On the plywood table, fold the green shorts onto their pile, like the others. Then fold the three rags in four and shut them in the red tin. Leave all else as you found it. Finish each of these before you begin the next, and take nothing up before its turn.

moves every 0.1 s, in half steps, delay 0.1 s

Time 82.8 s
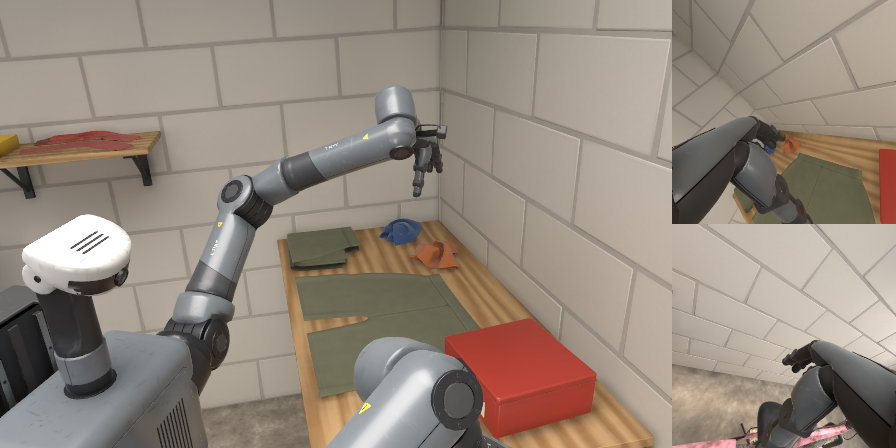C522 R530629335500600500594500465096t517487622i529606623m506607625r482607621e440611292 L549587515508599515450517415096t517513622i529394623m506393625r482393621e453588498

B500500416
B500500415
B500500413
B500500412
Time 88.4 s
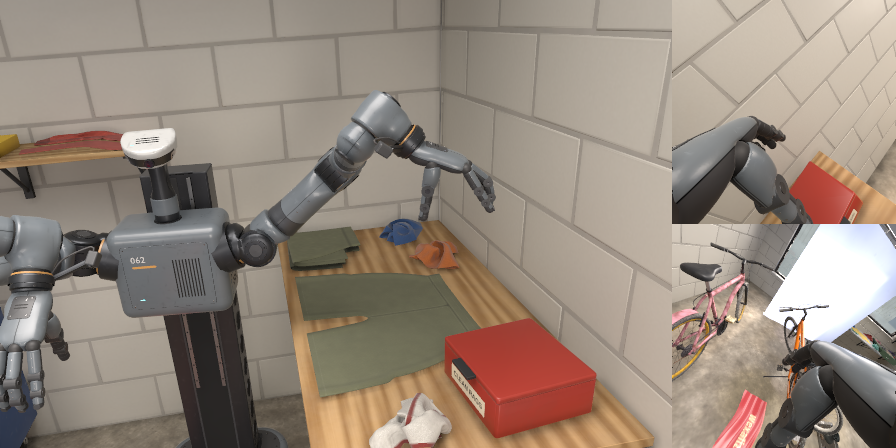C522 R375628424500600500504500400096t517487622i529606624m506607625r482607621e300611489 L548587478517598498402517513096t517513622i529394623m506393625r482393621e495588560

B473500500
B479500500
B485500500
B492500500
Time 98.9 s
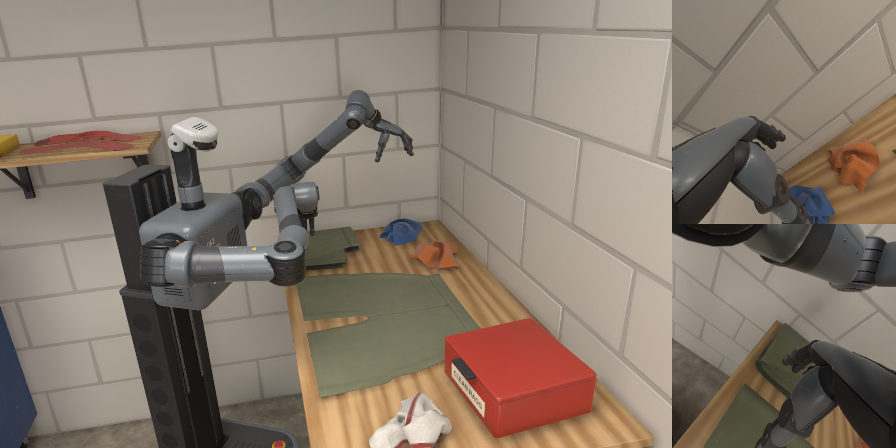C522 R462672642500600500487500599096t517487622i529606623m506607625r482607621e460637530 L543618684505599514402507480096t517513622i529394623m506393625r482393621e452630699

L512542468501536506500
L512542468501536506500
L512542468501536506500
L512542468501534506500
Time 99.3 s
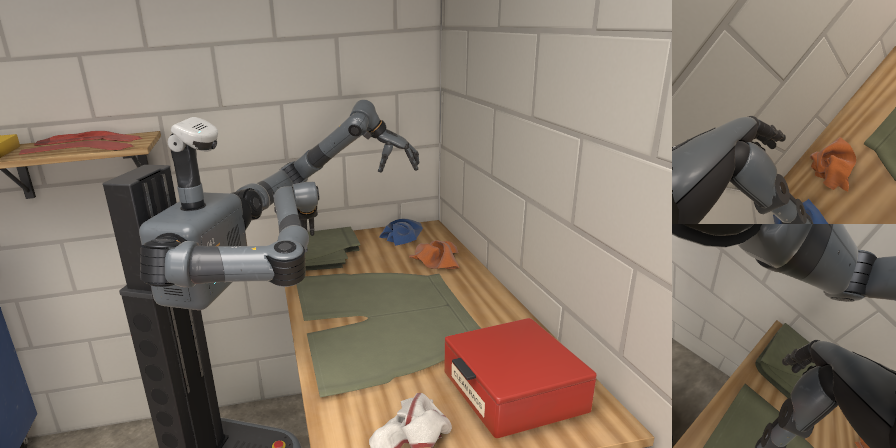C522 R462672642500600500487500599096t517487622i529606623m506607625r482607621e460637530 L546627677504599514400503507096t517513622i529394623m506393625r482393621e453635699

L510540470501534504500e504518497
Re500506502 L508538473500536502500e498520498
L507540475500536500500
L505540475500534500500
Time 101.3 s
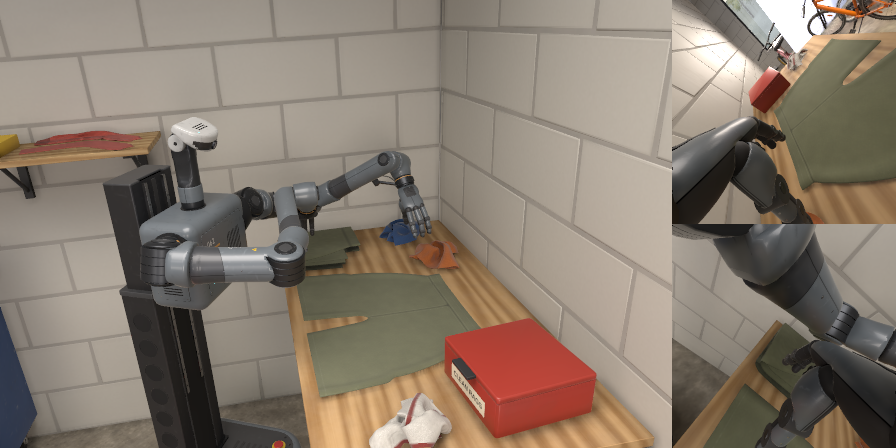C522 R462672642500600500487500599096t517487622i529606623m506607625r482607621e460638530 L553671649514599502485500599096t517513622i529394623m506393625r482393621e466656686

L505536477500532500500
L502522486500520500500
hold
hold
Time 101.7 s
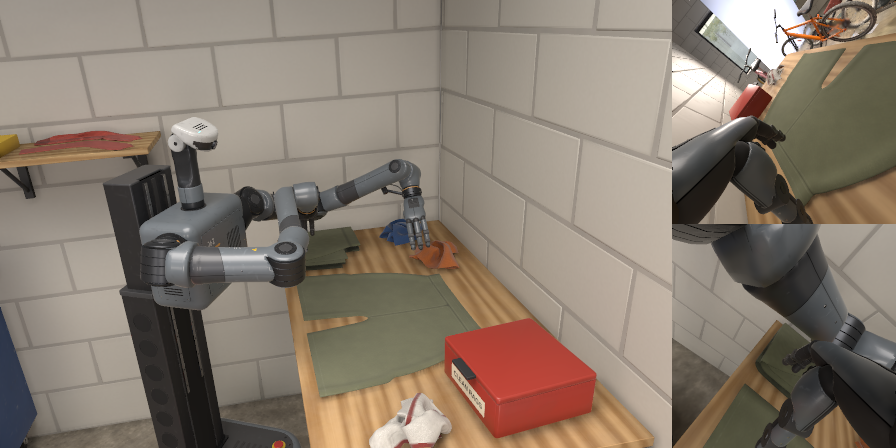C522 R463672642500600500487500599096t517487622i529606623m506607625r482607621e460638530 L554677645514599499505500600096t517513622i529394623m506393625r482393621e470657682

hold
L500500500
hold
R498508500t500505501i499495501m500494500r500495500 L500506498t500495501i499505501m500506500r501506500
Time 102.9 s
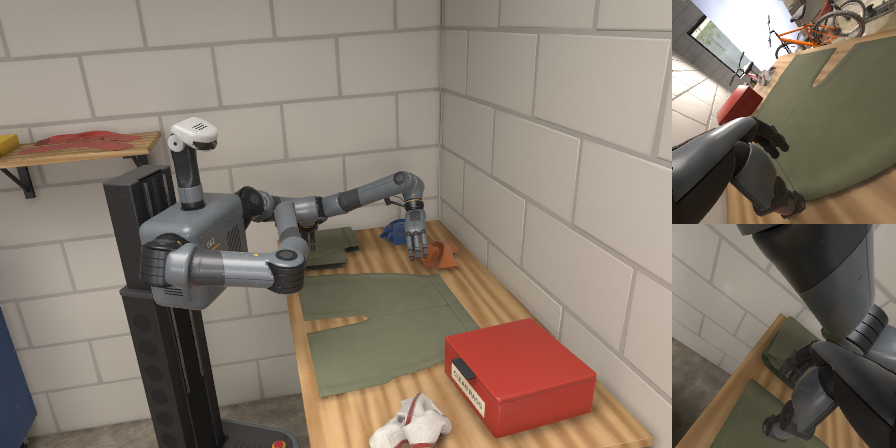C522 R462686643500600500489500599057t517511624i527583625m506586625r484584621e460644530 L553689642509600499510500600057t517489624i527417625m506414625r484416621e470661680

R497536504500502500500t500511499i499492499m500494499 L497530492501504504500t500490499i499507499m500506499
R496534503t499494500i500503500m500499500 L497528490501504504500t499506500i500497500m500501500
R496536503500502500500m500501500 L497530490501504504500m500499500
R498536502 L497530490501504504500
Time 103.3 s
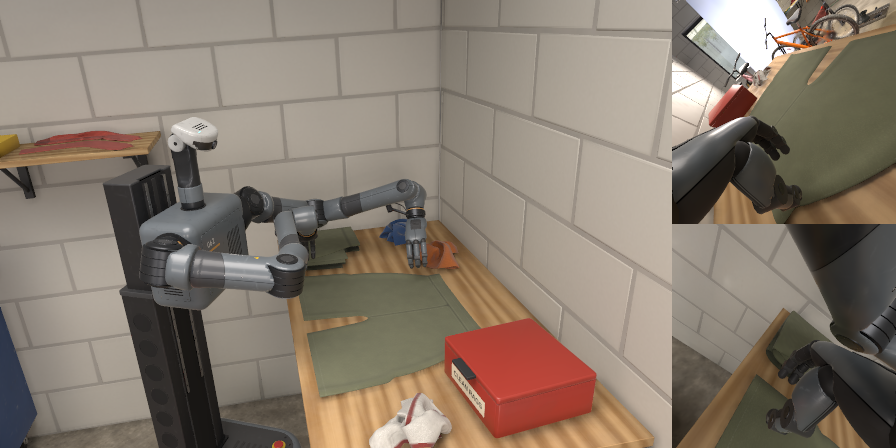C522 R461694644500600500491500600052t517513624i527581625m506582624r484583621e459647531 L553696640506600499513500599052t517487624i527418625m506418624r484417621e471663678

R499536504500502500500m500501500 L497528490500504502500m500499500
R499534504 L499528490500504502500
R498536502500502500500 L497530492501504504500
R498528502 L499524494500504502500
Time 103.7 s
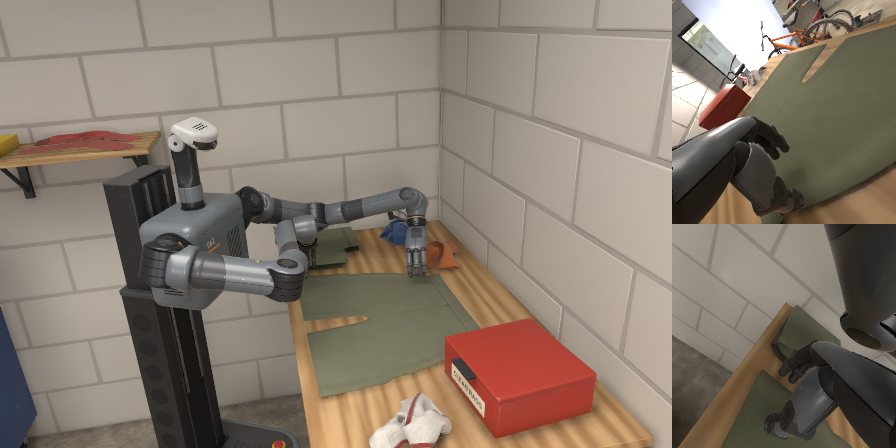C522 R461702645500600500492500600056t517511624i527583625m506583624r484583621e458650532 L552702638504600499516500599055t516489624i527417625m506417624r484417621e472665676

L499510496
R500502500
hold
hold
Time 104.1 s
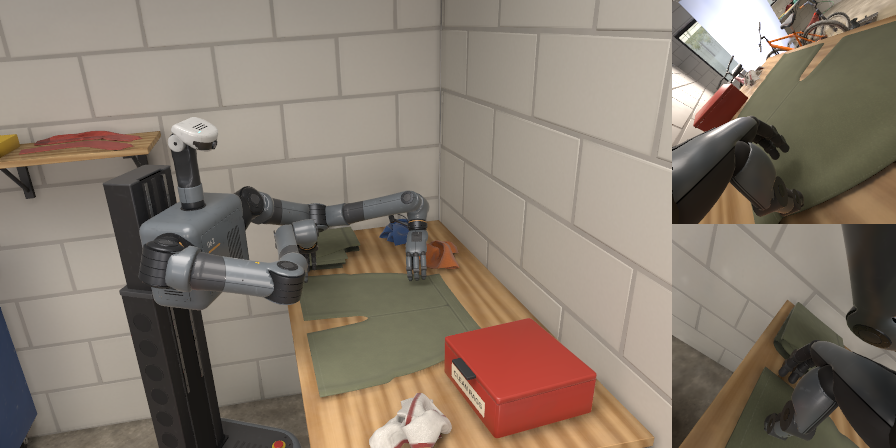C522 R461704645500600500492500600056t517511624i527583625m506583624r484583621e458651532 L552703638504600499517500599055t516489624i527417625m506417624r484417621e472665675

R500506498 L500506498
R500512498 L499514496
R500516498 L499516496
R500516500 L499514496
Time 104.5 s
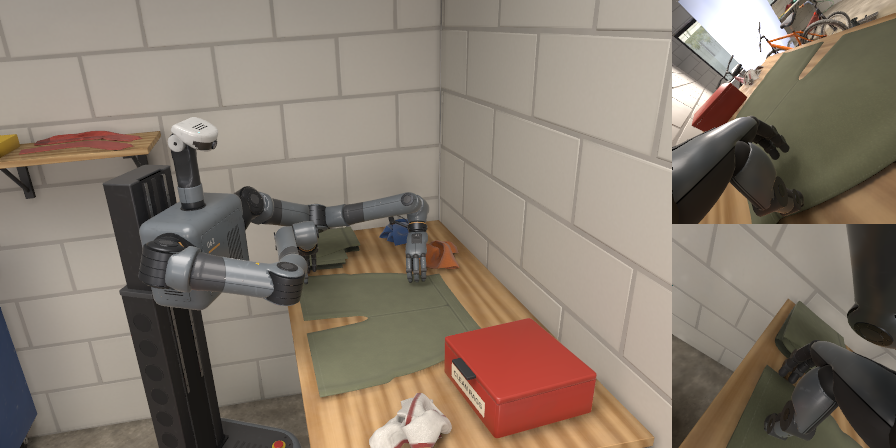C522 R461706645500600500492500600056t517511624i527583625m506583624r484583621e458652532 L552706637504600499517500599055t516489624i527417625m506417624r484417621e471666675

R500514500 L497514496
R500514498 L497514496
L499510496
L500504498
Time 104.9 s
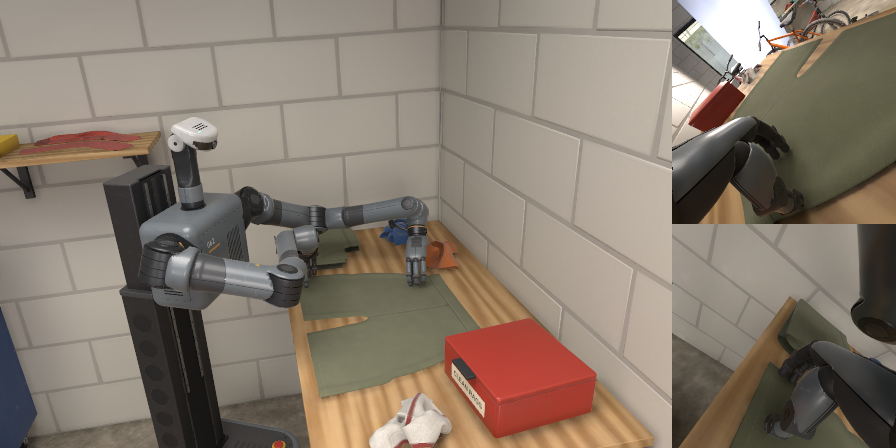C522 R461709645500600500492500600056t517511624i527583625m506583624r484583621e457653532 L552709637504600499516500599055t516489624i527417625m506417624r484417621e471667674

hold
hold
R500504500 L500504500
R500508500 L500506500
L500506500
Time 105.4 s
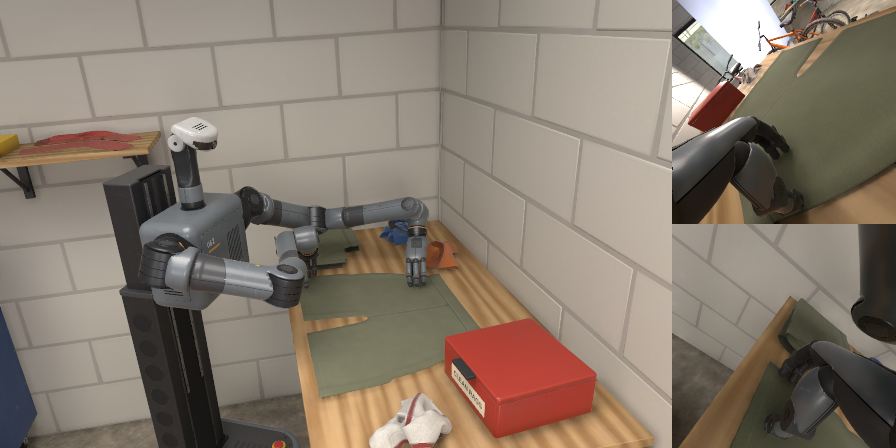C522 R461709645500600500492500600056t517511624i527583625m506583624r484583621e457654532 L552709637504600499517500599056t517489624i527417625m506417624r484417621e471667674

hold
hold
R500504500498500500500
R500504500494500501500
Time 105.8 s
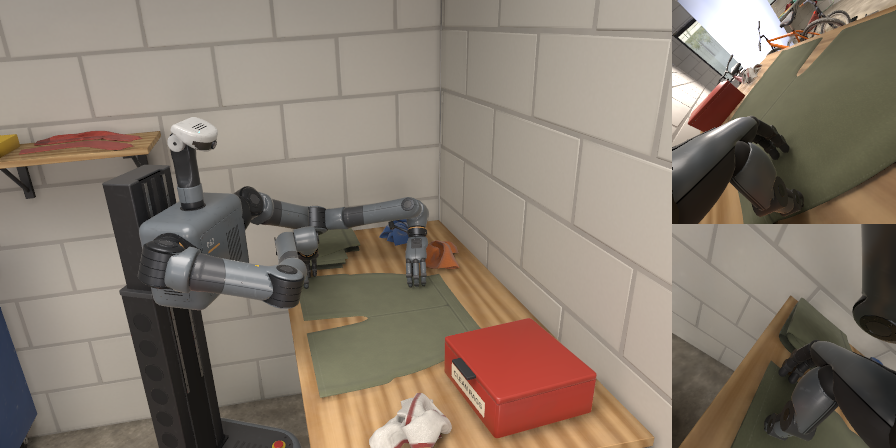C522 R461709645500600500492501600056t516511624i527583625m506583624r484583621e457654532 L552709637504600499517501599056t517489624i527417625m506417624r484417621e471667674

Rt501500500
Lt501500500
Rm500500501
hold
Rt500503500i500498500m500497501r500497500 Lt500497500i500502500m500503500r500503500
R499506496t500505500i500495500m500495500r500495500 L500504498t500495500i500505500m500505500r500505500
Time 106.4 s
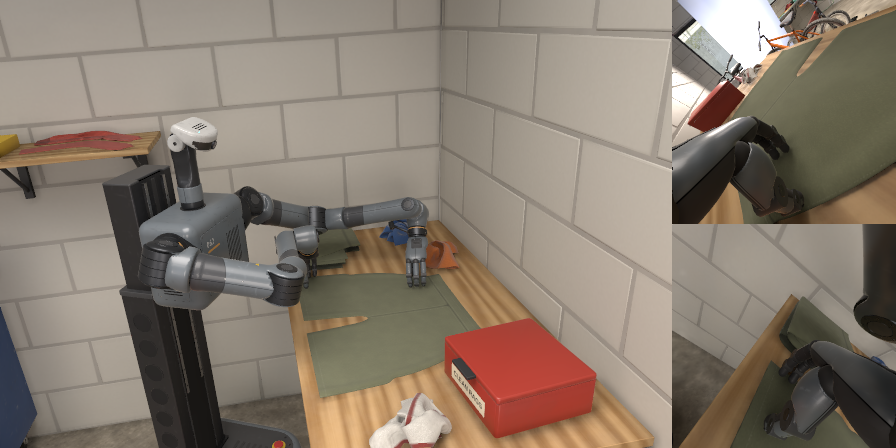C522 R461709645500600498492502600055t517511624i527583625m506583625r484583621e457653533 L552709637504600499517501599055t517489624i527417625m506417624r484417621e471667674

R499506494m500495500 L499504494
R501506492t500505500i500495500m500495500r500495500 L499504494t500495500i500505500m500505500r500505500
R503506492t500504500i500495500m500495500r500495500 L499504494t500496500i500505500m500505500r500505500
R503506492t500504500i500495500m500495500r500495500 L499504494t500496500i500505500m500505500r500505500
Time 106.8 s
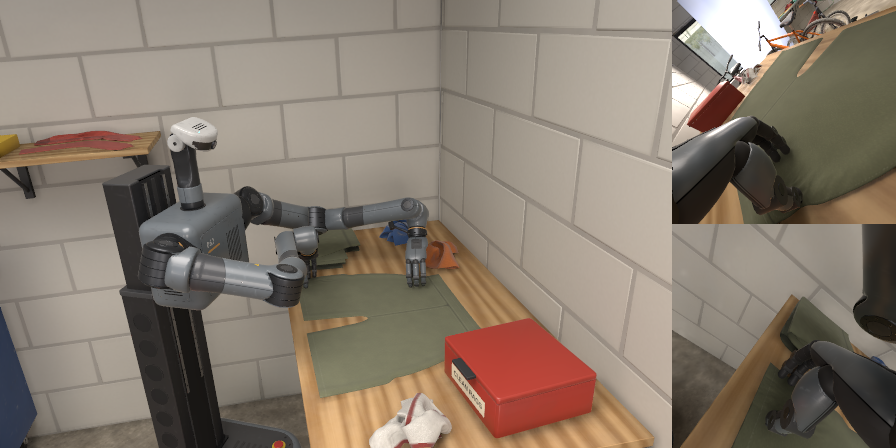C522 R461709644500600498492502600045t517516624i526578625m506577624r485577621e457653532 L551709635504600499517500599045t517485624i526422625m506424624r485424621e471668674

R501506492t500504500i500495500m500495500r500495500 L499504494t500496500i500505500m500505500r500505500
R501506490t500504500i499494500m500495500r500495500 L499506494t500496500i499505500m500505500r500505500
R501506490t500504500i499494500m500495500r500495500 L499506494t500496500i499506500m500505500r500505500
R501506492t500504500i499494500m500495500r500495500 L501504494t500495500i499505500m500505500r500505500
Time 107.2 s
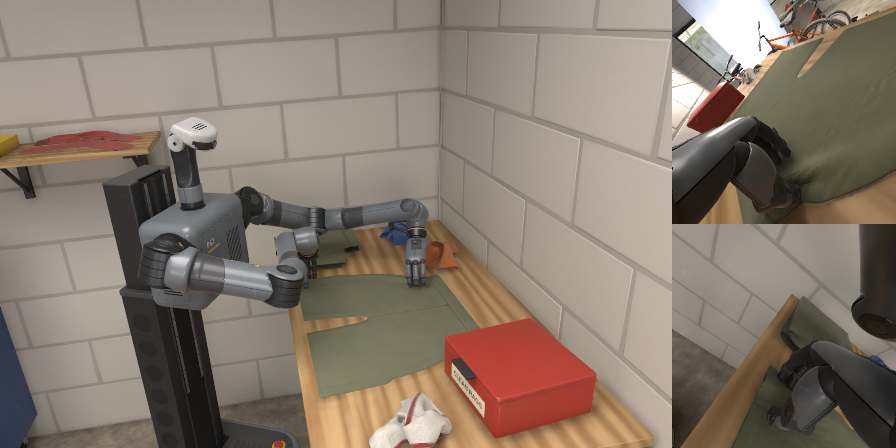C522 R461709642500600498492502600035t517521624i526572625m506572624r485570621e457653530 L551709634504600499517501599036t517482624i526427625m506430624r485430621e471668674

R501506492t500504500i499494500m500495500r500495500 L501506494t500495500i499506500m500505500r500505500
R503506492t500504500i499494500m500495500r500495500 L501506494t500495500i499506500m500505500r500505500
R503506492t500504500i499494500m500495500r500495500 L499506494t500495500i499506500m500505500r500505500
R501506492t500504500i499494500m500495500r500495500 L501506494t500494500i499506500m500505500r500505500
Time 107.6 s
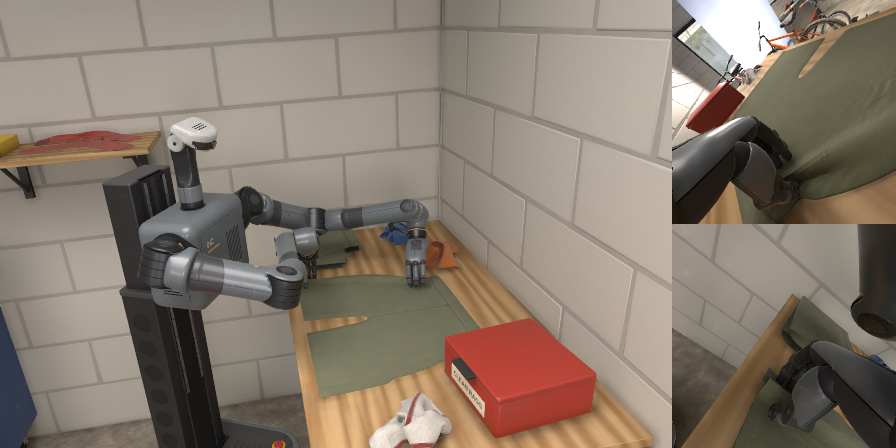C522 R461709641500600498492502600024t517525624i525566625m506566624r486564621e457653529 L551709633504600499517501599026t517477624i525434625m506436625r486436621e471668674

R501506492t500504500i499493500m500495500r500495500 L501506496t500494500i499507500m500505500r500505500
R501506492t500504500i499493499m500495500r500494500 L501506496t500494500i499507500m500505500r500505500
R503506492t500505500i499493499m500495500r501494500 L501506494t500494500i499507499m500505500r500505500
R503506492t500505500i499494500m500495500r501494500 L501506494t500494500i499508499m500505500r500505500
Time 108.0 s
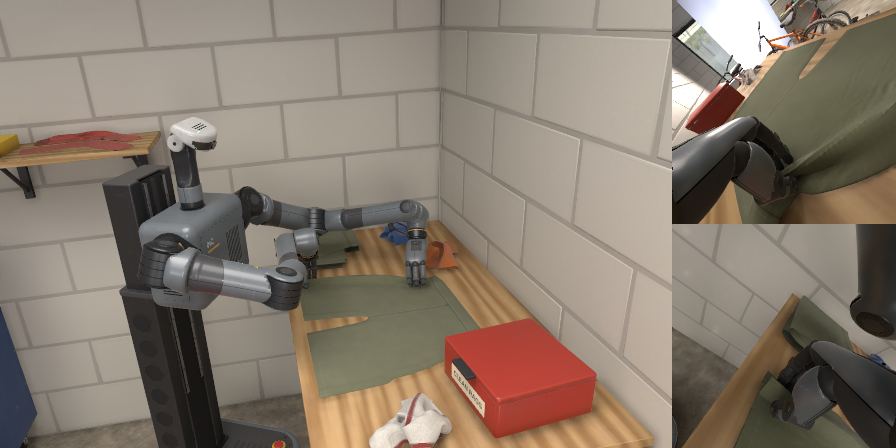C522 R461709640500600498492502600013t516530624i525558625m506560624r486558621e457653528 L551709631504600499517501599013t517471624i525440625m506442625r486442621e471668673

R501506492t500505500i500495500m500495500r501494500 L501506496t500494499i499508499m500505500r500505500
R501506494t500505500i499495500m500495500r501494500 L500506498t500493500m500505500r500506500
R501506496t500506500i499493499m500495500r501494499 L500506498t500494500i499507500m500505500r501506500
Rt501506500m500495500r500495499 Lt500494500i499507499m500506500r501506500
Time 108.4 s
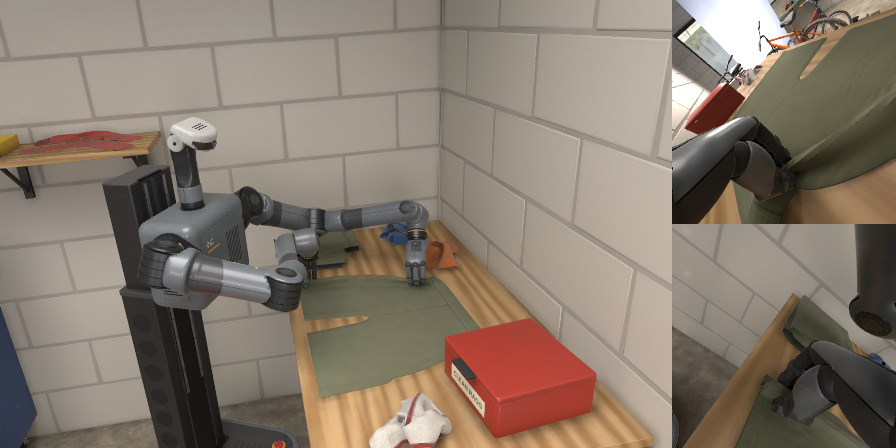C522 R461709639500600498492502600005t516533624i524554626m506555625r487551621e457653527 L550709630504600499517500599003t517466625i524445625m506447625r487448621e471669673

Rt501502500i500496499m500494500 Lt500497499i499507498m500506499
Ri500499499m500494499 Lt502480494i499511496m500507497
Rt502512497i499493498m500497498 Lt504465485i498519492m500511494
Rt503528490i499485494m500494496 L502506502500500502500t507454476i498525487m500514492
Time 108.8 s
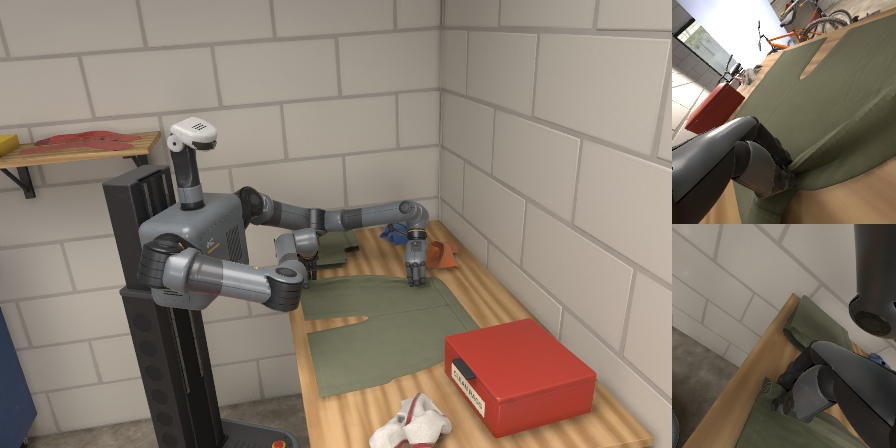C522 R461709638500600497492503600002t516533625i524552625m506551625r487548621e457653527 L550709630504600499517500599001t516465625i524448625m506448626r487452621e471669673

Rt506541480i498477489m500490494
Rt507544476i498475487m500488493 Li498526487
hold
hold
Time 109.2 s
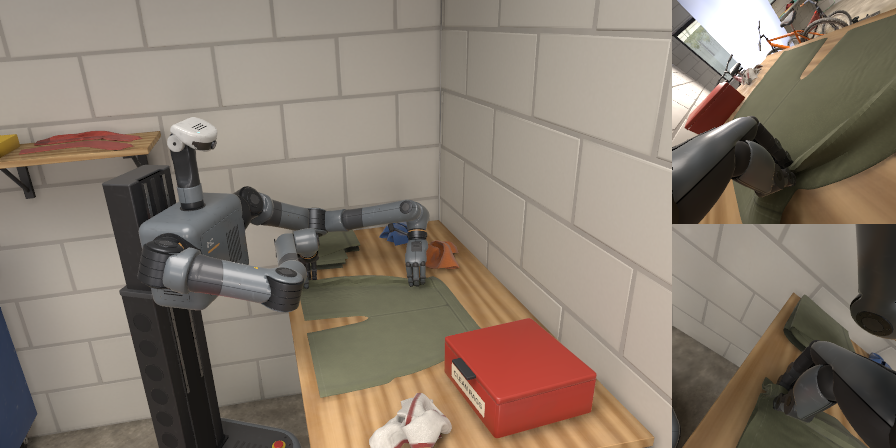C522 R461709638500600497492503600000t515536624i524552625m506552625r487548621e457653527 L550709630503600499517500599000t516465625i524448625m506448626r487452621e471669673

R502504498500500500500 L500506500t507455476
R501494496i498474487e503486496 L500500498500498500500
R501482494t508542477m500487493e503486492 L501492496500494498500m500515491
R500468488500498500500e504482485 L501484492499494496500m500516491
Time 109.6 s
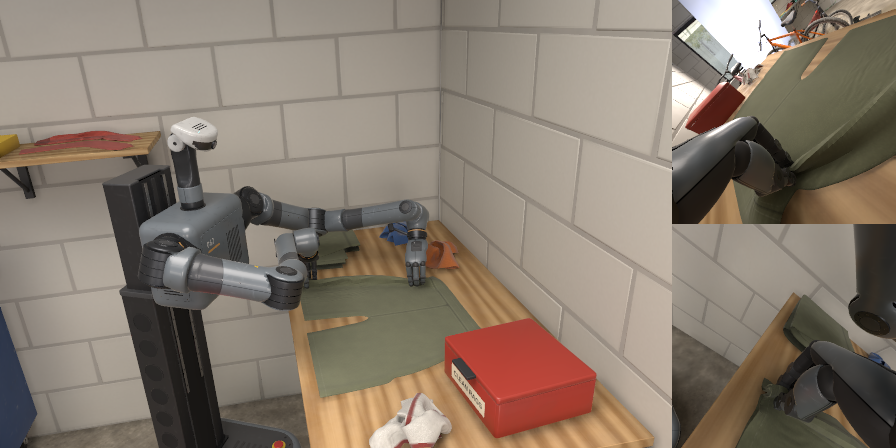C522 R461708638500600497492503600000t515537624i524552625m506552625r487548621e458651526 L551708630504600499515500599000t516464625i524449625m506448626r487452621e471669674

R501460480 L500474488499494496500
R504454473502498500500 L502468484500492498500e501490508
R506450467 L503466479500492498500
R507446461 L504464473500494498500
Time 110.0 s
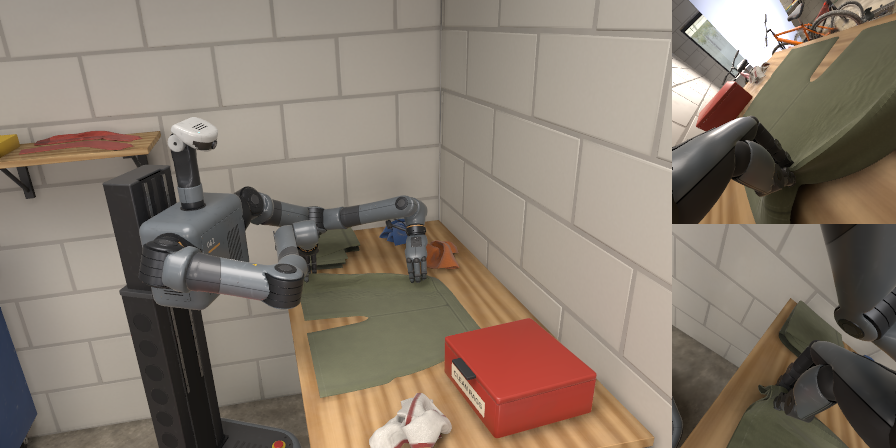C522 R462698632501600498491502600000t515537624i524552625m506552625r487548621e458647520 L551702627506600499509500600000t516464625i524449625m506448626r487452621e471667675

R506444455500498500500 L504462469499494496500
R506442451 L504462467499494496500
R507440445502498502500 L503460465499494496500
R510440442502498502500 L505460461500494498500
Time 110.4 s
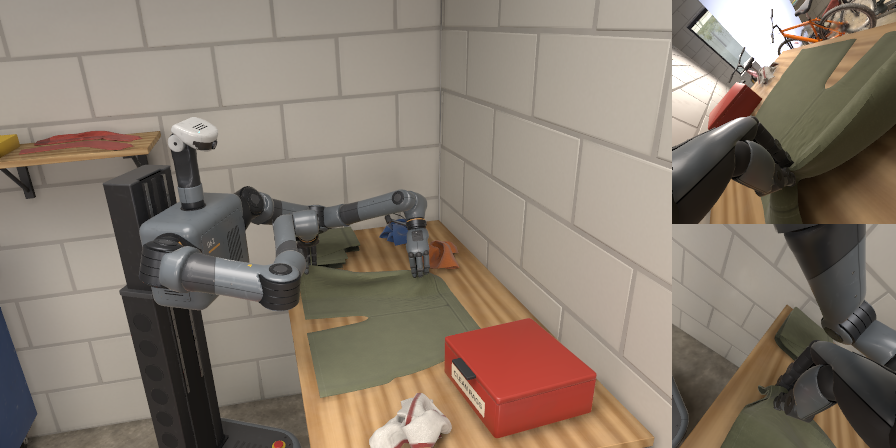C522 R464685622501600500490500599000t515537624i524552625m506552625r487548621e457642509 L552694620509600499505500600000t516464625i524449625m506448626r487452621e472666674

R510442438 L505462459500494498500
R510442436502498500500 L507462459500494498500
R510444436 L507464459499494496500
R511446434502498502500 L506464457499492496500
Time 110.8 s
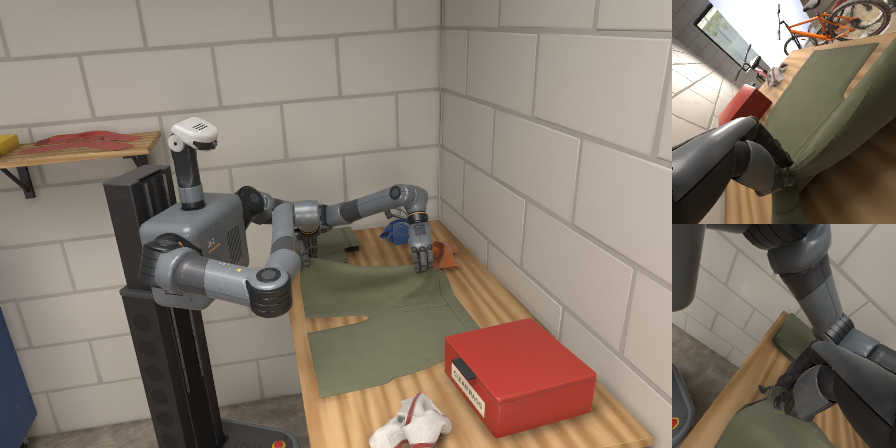C522 R466673608501600502489499599000t515537624i524552625m506552625r487548621e453639497 L553686611510599500500500600000t516464625i524449625m506448626r487452621e476664671

R511450432502498502500 L506466457499492496500
R511454434502498502500 L506470457500494498500
R508460440502498502500 L505474461500494498500
R505476463e482490472 L503484477
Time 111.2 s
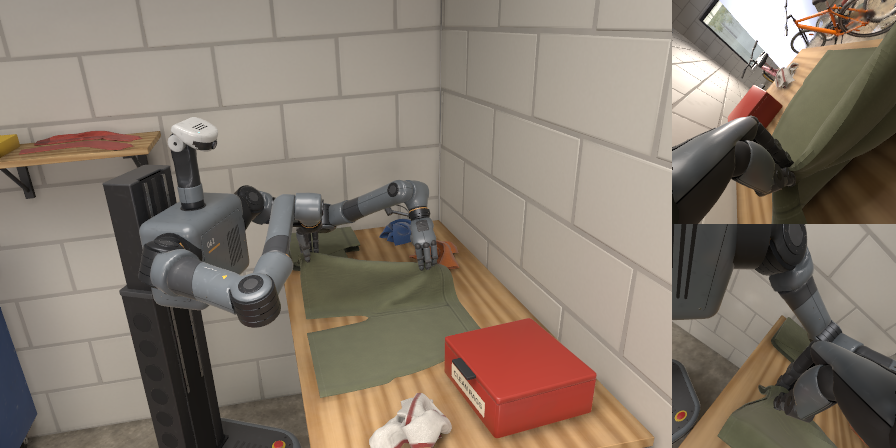C522 R468663594500600504487496599000t515537624i524552625m506552625r487548621e447637487 L555679602512599500495500600000t516464625i524449625m506447626r487452621e479662666

hold
hold
hold
hold
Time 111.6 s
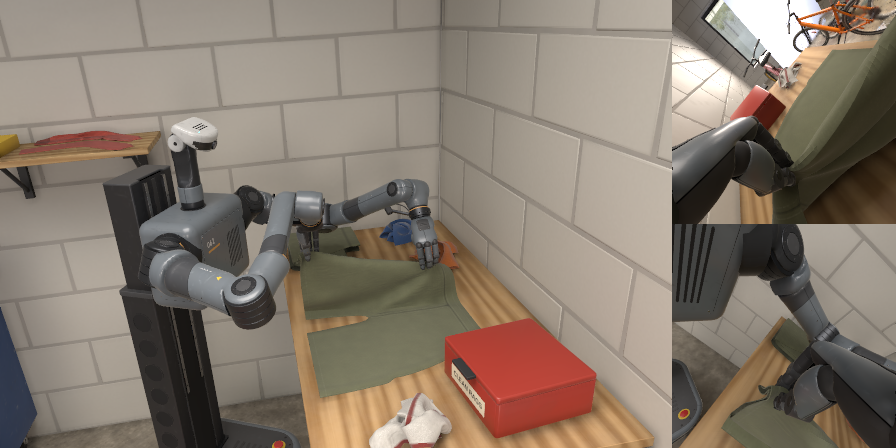C522 R468662593500600504487496599000t515537624i524552625m506552625r487548621e446636485 L555678601512599500494501600000t516464625i524449625m506447626r487452621e479662666

hold
hold
hold
hold
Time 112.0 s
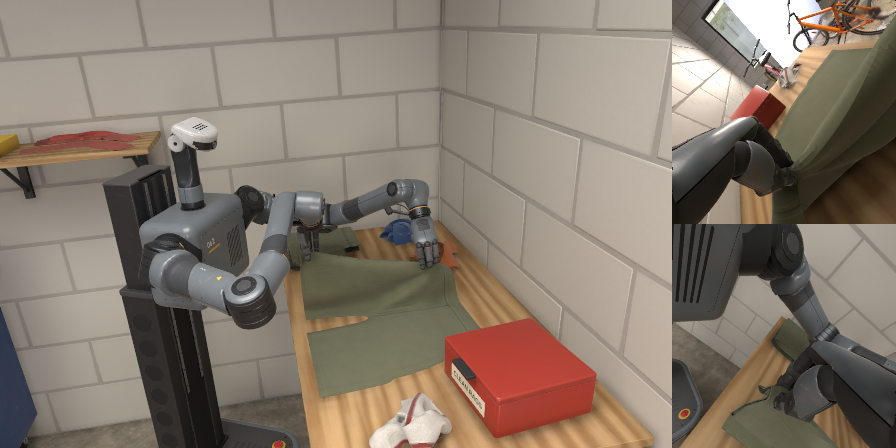C522 R468662593499600504487496599000t515537624i524552625m506552625r487548621e446636485 L555678601512599500494501600000t516464625i524449625m506447626r487452621e479662666

hold
hold
hold
hold
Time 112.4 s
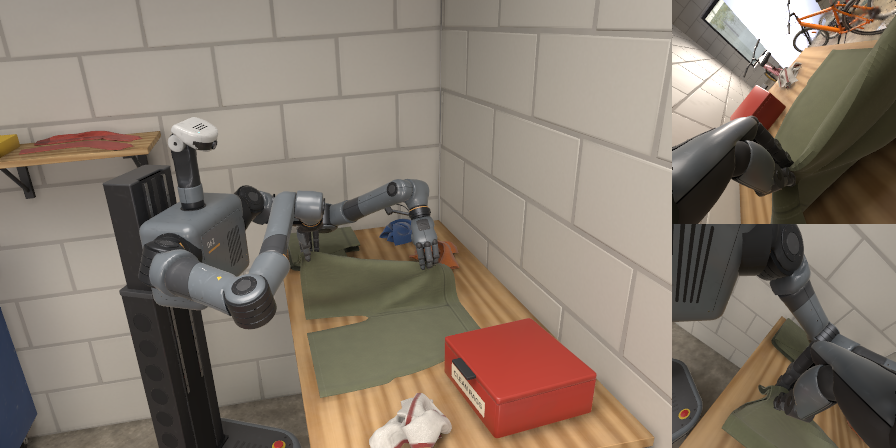C522 R468662593499600504487496599000t515537624i524552625m506552625r487548621e446636485 L555678601512599500494501600000t516464625i524449625m506447626r487452621e479662666

hold
hold
hold
hold
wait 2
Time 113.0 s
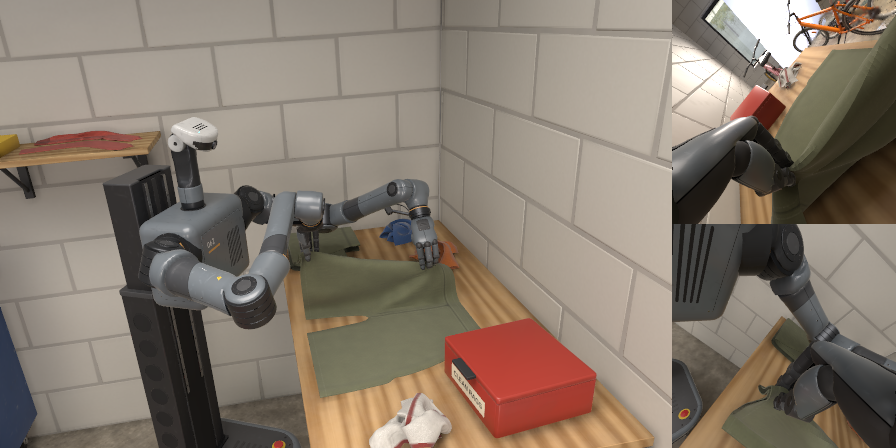C522 R468662593499600504487496599000t515537624i524552625m506552625r487548621e446636485 L555678601512599500494501600000t516464625i524449625m506447626r487452621e479662666

hold
hold
hold
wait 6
R503486475502500500500 L502490484502498498500
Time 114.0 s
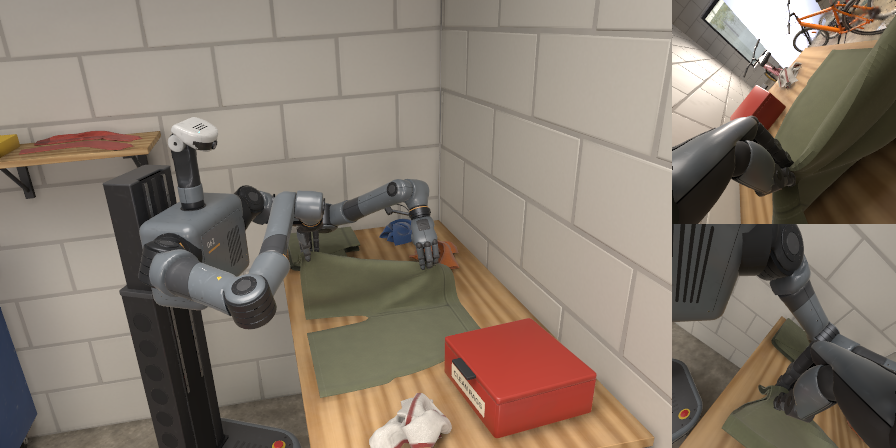C522 R468662593499600504487496599000t515537624i524552625m506552625r487548621e446636485 L555678601512599500494501600000t516464625i524449625m506447626r487452621e479662666

R508474453504498499500 L504482469502494498500
R507472445504498499500 L503480463501494496500
R506478451504498501500 L504486467499494496500
R505486465504498501500 L503490477499492496500
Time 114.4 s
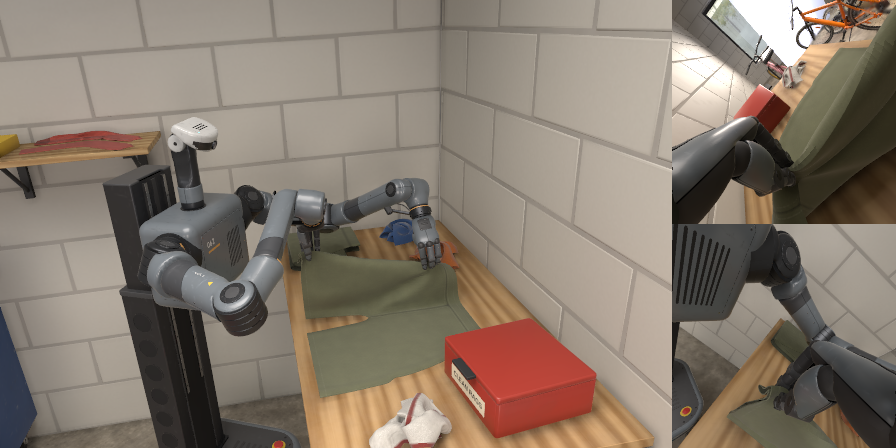C522 R469657582499600507486493599000t515537624i524552625m506552625r487548621e440637479 L556675594514599502490500600000t516464625i524449625m506447626r487452621e481661663

R505492475504498501500 L502494484500492498500
R503498477504498501500 L502498486500494498500
R504504473506498501500 L502502484499494496500
R505512465506500501500 L503508477501494496500
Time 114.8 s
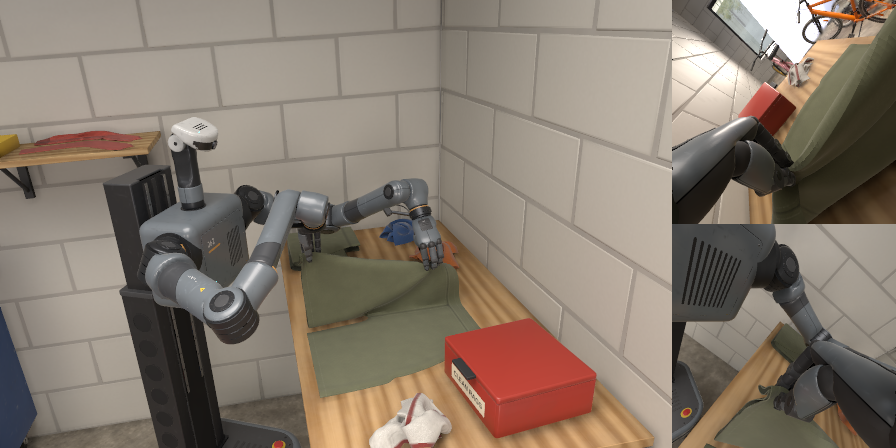C522 R470656577499599511485489598000t515537624i524552625m506552625r487548621e436639475 L556675591516599502485500599000t516464625i524449625m506447626r487452621e482662661

R507518459504500501500 L502512473502494498500
R507524451504498501500 L504514469500494498500
R509528446506498501500e458518471 L505518465499492496500
R508534442506498501500e456518474 L505522463499492496500
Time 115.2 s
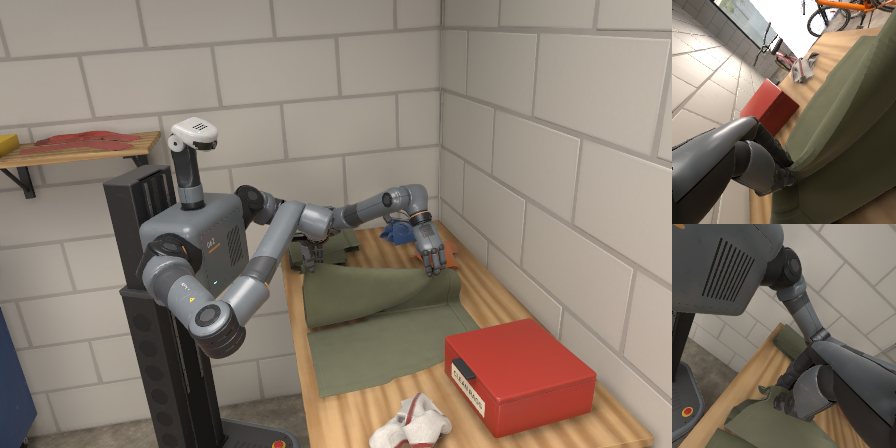C522 R472661567498599516484484597000t515537624i524552625m506552625r487548621e428644470 L557678584518598503480500598000t516464625i524449625m506447626r487452621e483663658

R510540438506498501500e452518472 L505524461501494496500
R509546434506498501500e450526476 L505528459502494498500
R511548434506498501500e453524480 L507532459500494498500
R511552434506498501500 L505534459499494496500
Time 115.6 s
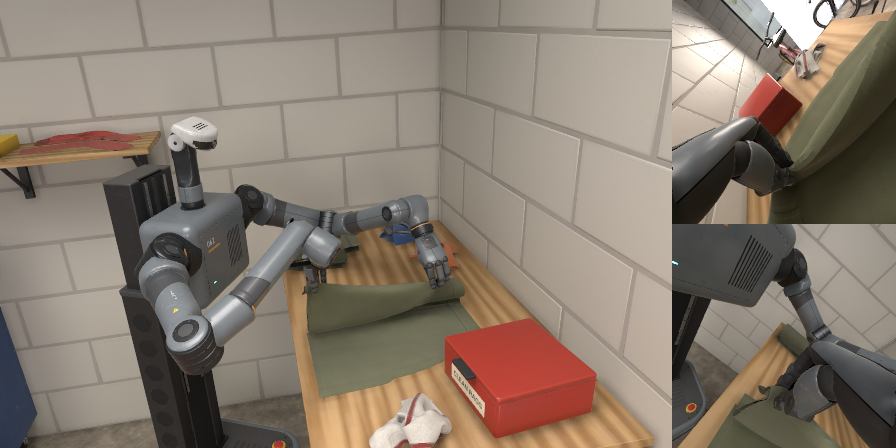C522 R474671553497598521483479596000t515537624i524552625m506552625r487548621e418649465 L559684575519598505475500597000t516464625i524449625m506447626r487452621e483665653

R511554434506500501500 L505536459501494496500
R510558436508498503500 L505536459501492496500
R510558438508498503500 L505538459500492498500
R508560442506498501500 L505538463500494498500
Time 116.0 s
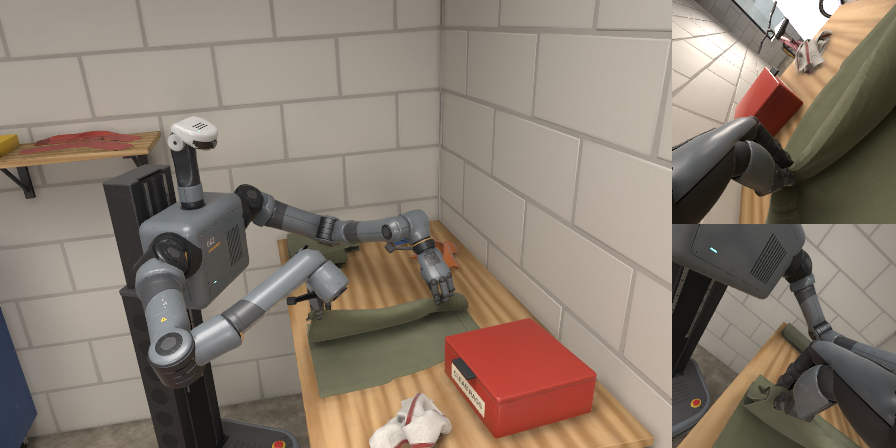C522 R476683539495596527482472594000t515537624i524552625m506552625r487548621e410654463 L560692567521598507470500595000t516464625i524449625m506447626r487452621e483668647

R509560444506498501500 L505538465499494496500
R507558449508498501500 L506536469501494496500
R508556455508500501500e490516501 L504536471502494498500
R507554459508500503500 L502534473501494496500
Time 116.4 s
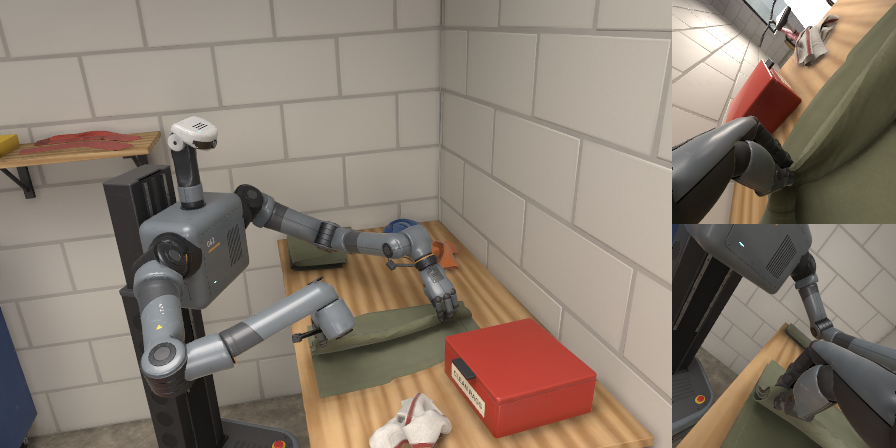C522 R478696528494594533481466592000t515537624i524552625m506552625r487548621e406658463 L561700560523597508466500594000t516464625i524449625m506447626r487452621e483671641

R505548465508498503500 L501532478499494496500
R504530481 L503520490500496498500
hold
L500498500
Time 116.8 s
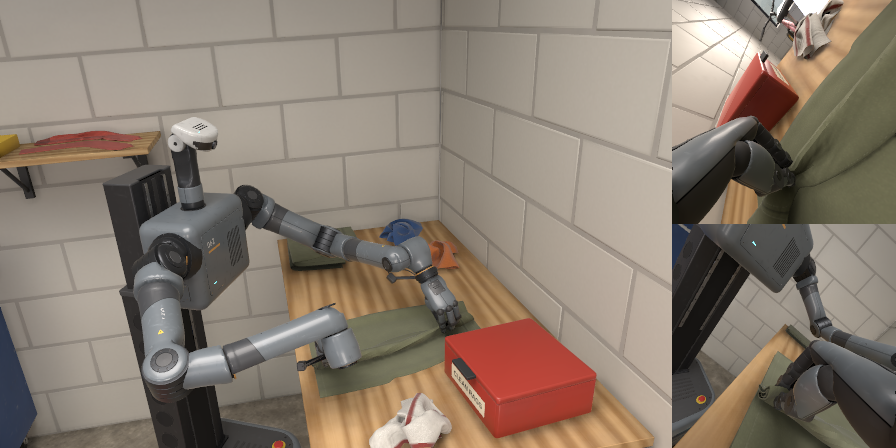C522 R478703524492593537481462591000t515537624i524552625m506552625r487548621e406661464 L561705557524597509463500593000t516464625i524449625m506447626r487452621e482672639

R498498500
hold
hold
hold
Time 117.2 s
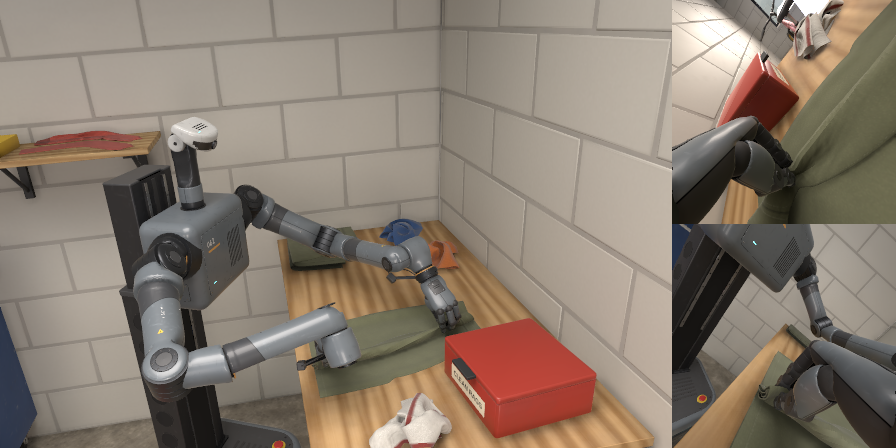C522 R478703524492593536481463591000t515537624i524552625m506552625r487548621e406661464 L561705557524597509463500593000t516464625i524449625m506447626r487452621e482672639

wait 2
R500504500490502497500 L500502500499500504500
R500510498481502494500 L502504498497500508500
R500512498477502495500 L501506496495502511500
R500512498475502495500 L501506496495502511500
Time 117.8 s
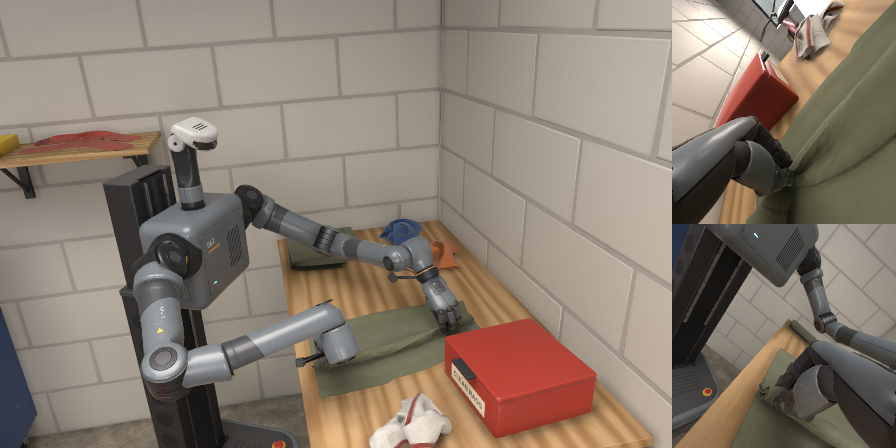C522 R478704523495596528481472594000t515537624i524552625m506552625r487548621e405659463 L562706556520598508464500593000t516464625i524449625m506447626r487452621e483672637

R500512498475502495500 L501506496495502511500
R500510498477502495500 L501504496497502508500
R500506498485502496500
L500502500498500502500
